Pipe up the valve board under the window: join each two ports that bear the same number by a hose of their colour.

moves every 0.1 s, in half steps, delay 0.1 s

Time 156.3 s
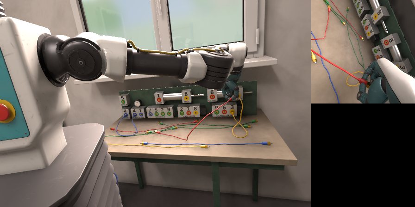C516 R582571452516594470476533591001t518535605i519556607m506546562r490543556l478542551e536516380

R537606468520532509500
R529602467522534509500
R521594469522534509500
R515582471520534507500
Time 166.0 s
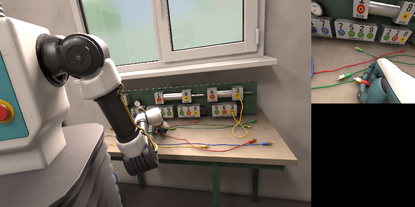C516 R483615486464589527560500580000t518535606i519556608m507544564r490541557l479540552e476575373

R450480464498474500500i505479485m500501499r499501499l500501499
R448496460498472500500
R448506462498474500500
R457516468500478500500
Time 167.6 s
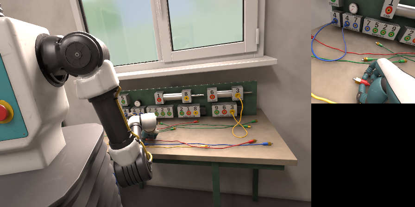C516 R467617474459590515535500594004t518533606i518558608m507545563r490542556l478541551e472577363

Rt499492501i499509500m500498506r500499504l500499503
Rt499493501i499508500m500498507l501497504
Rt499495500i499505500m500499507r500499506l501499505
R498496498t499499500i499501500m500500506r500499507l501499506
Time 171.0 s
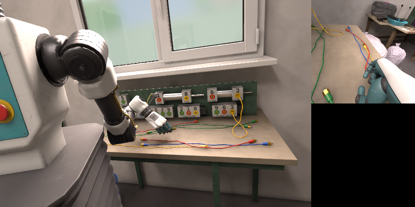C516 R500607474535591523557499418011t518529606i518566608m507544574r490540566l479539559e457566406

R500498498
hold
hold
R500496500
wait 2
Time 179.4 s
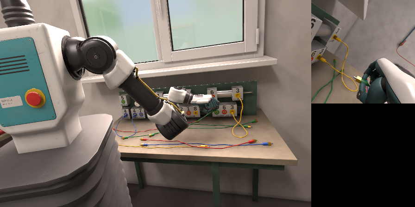C516 R565588472545589493586455476000t518536605i518557609m507545562r490543556l478542551e505562402

R533560566537494566500
R523552561543498562500
R518542555545504560500
R514534551548510556500
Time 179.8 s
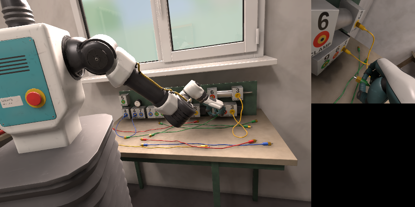C516 R571600484509599511597494476000t518536605i518557609m507545562r490543556l478542551e513554409

R512520543544512548500
R509510532536514536500
R503502518525510521500
R500498508
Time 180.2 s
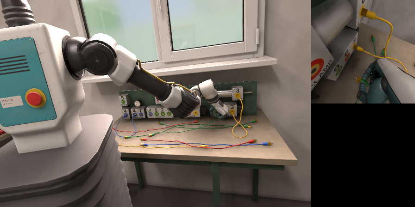C516 R573606495476588542589537474000t518536605i518557609m507545562r490543556l478542551e518548412

hold
hold
R496496498500500502500
hold
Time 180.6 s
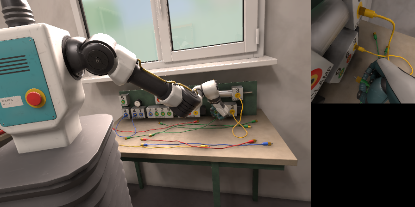C516 R574607496474584547587541474000t518536605i518557609m507545562r490543556l478542551e518547412

Rt503527481i507472476
hold
hold
hold
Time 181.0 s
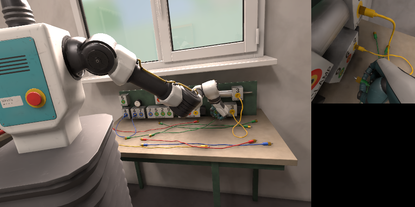C516 R574607496473584547587542474000t518536606i518557609m507545562r490543556l478542551e518547412

hold
hold
hold
R500496506504502498500
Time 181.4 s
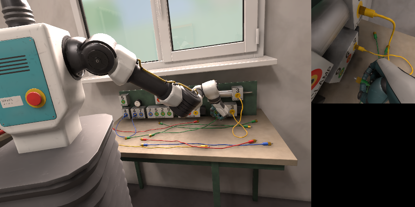C516 R574607496473584547587542474000t517536606i518557609m507545562r490543556l478542551e518547412

R501498514508502496500
R503498520510502496500
R503498520508502496500
R503496520508504496500
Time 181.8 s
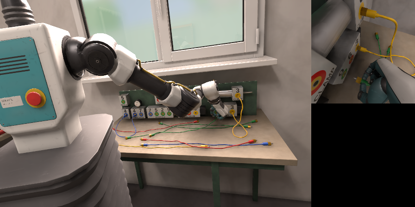C516 R574607499475583551587542475000t516536606i518557609m507545562r490543556l478542551e517548413

R503498520508504496500
R503498516506502498500
R501496514
R503494512
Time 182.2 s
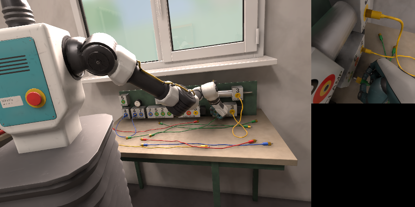C516 R575607504477580555588542476000t516536606i518557609m507545562r490543556l478542551e515548418

R502494510
R500494508
hold
hold
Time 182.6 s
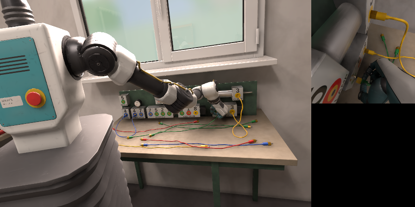C516 R576607506477580555588542476000t516536606i518557608m507545562r490543556l478542551e513546422

hold
R498492504500504500500
R498490510496510500500
R497486514494514502500
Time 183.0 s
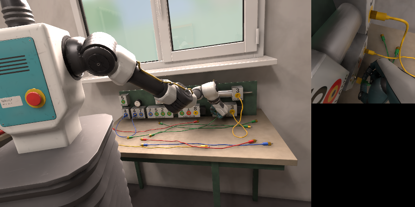C516 R576607506477580555587542475000t515536606i518557608m507545562r490543556l478542551e513546422

R497484518494514502500
R497482522496512502500
R497484524496512500500
R497484526498510500500
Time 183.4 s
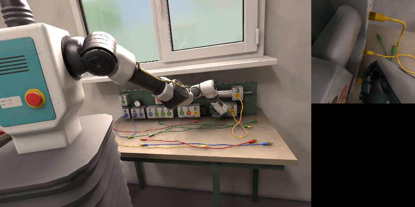C516 R577607507481583553584542465000t512537605i518557608m507545562r490543556l478542551e510543430

R497484526498508500500
R495484526500506500500
R493484528
R491484526502500498500
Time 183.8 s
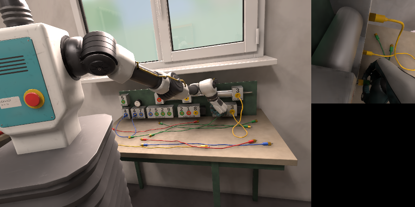C516 R578607507484584552581541458000t509538605i518557608m507545562r490543556l478542551e507536439

hold
Ri507472478
hold
hold
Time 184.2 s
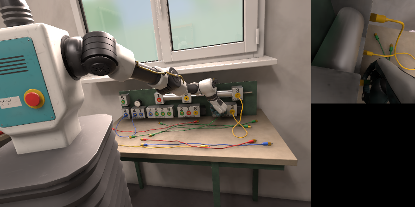C516 R578607508485585551580541457000t508538604i518557608m507545562r490543556l478542551e506532443

R485482523504500500500
hold
hold
hold
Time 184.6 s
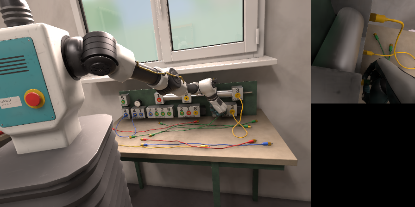C516 R578606508485585551580541455000t508539604i518558608m507545562r490543556l478542551e506533442

R487484523502498498500
R485482523
hold
R485484523
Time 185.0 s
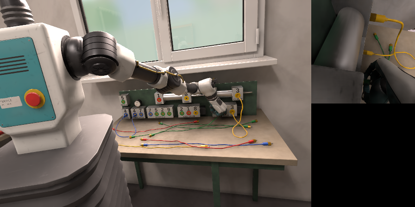C516 R578606508486585551579541455000t509539604i518558608m507545562r490543556l478542551e505531444

hold
hold
R491486520508492498500
R491486516510486496500
R492488510514480497500
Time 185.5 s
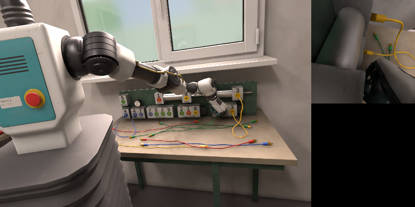C516 R577606508485585551580541455000t509540604i518559608m507545562r490543556l478542551e506532443

R492490506514478497500
R492492504514478497500
R492492500512478497500
R492492500510480496500
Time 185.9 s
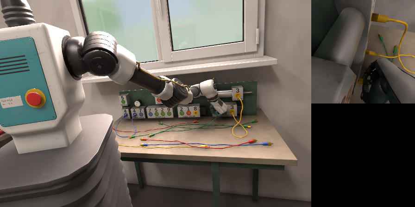C516 R577606508481581555585542468000t511539605i518559608m507545562r490543556l478542551e510544429

hold
hold
hold
R492494500500498502500t508525481i508469476
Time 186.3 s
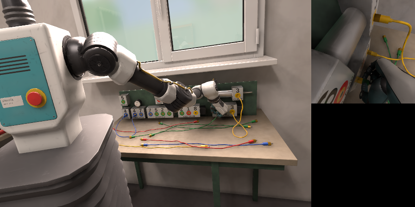C516 R577606508478580556588541477000t513538605i518559608m507545562r490543556l478542551e513546424

R494494496
R494494494500500502500
hold
hold
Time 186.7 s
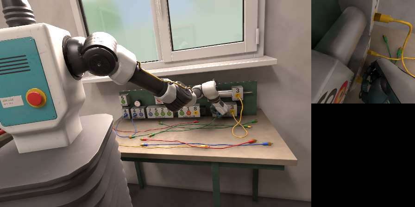C516 R577606508476580556588542477000t514538605i518559609m507545562r490543556l478542551e513545424

R496494496
hold
hold
hold
Rt505522484i506473480
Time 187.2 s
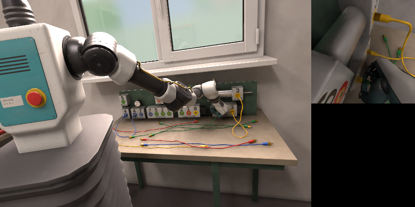C516 R577606508476580556587543476000t515538605i518559609m507545562r490543556l478542551e513545424

Rt502510495i503487494
Rt500499500i500500501
Rt500497500i499503500
Rt499496500i498504499
Rt500489501i498509498m500499504r500498504l500499503
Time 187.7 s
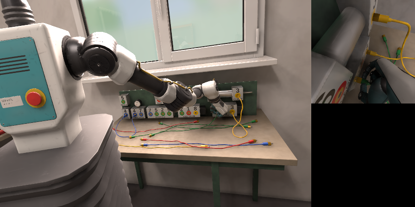C516 R577606507476579556587543476002t515536606i519561610m507545562r490543556l478542551e513545424

Rt501490502i498509498m500499506r500499503
Rt502494501i499504499m499500507r500498507l501498506
R498494496t502499500i500499500m499500506r500500504
R502490492m500500505r500500504l500500503
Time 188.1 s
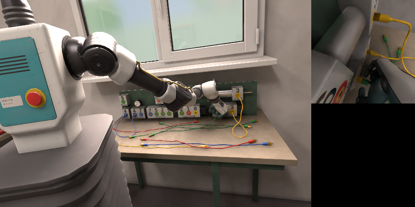C516 R576606508476579556587543477015t515526607i517570608m507544567r490542559l478540554e513545424

R505482486502500502500m500499504r500500502l500500502
R507474476504500502500r500500502
R505466466m500500501
R492468454492500496500r500499501l501500501
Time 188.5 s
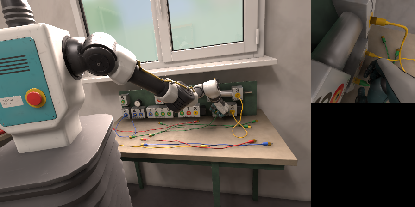C516 R578604506476579557587544477014t517526607i517568608m506543574r490541564l478539558e515545420

R474474445482502489500
R454482454477512479500r500499501
R441484473479524467500
R420490506491534466500
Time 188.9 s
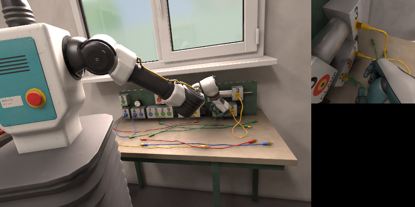C516 R574600496483585550589535471014t517526607i517568608m506543574r490540565l479539559e521547407

R399502532503540470500
R384516543511540480500
R380526539509538488500
R378528533506532494500
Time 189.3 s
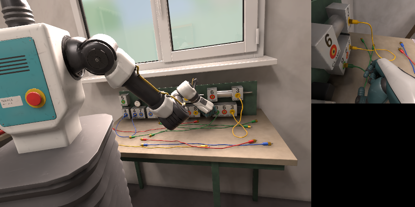C516 R558600500512586549584518449014t517526607i517568608m506543574r490540566l479539559e504560412

R379524529504528494500
R397514524504520494500
R419506518502514496500
R453498512
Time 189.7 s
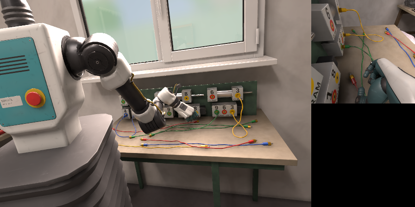C516 R538605505524584549574516435014t517526607i517568608m506543574r490540566l479539559e483566422

hold
R496496500
hold
hold
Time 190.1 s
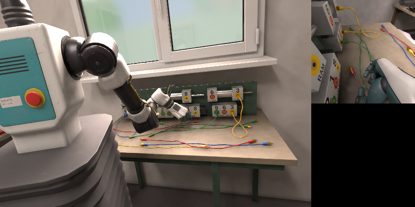C516 R530606507527583548572516432014t517526607i517568608m506543574r490540566l479539559e479566424

B501498500
B503488501
R500498498 B505477501
B506471501
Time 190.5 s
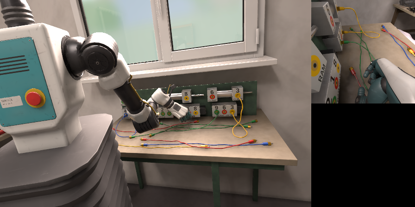C516 R531605508527583548572516432014t517526607i517568608m506543574r490540566l479539559e480566425

B505475500
hold
hold
hold
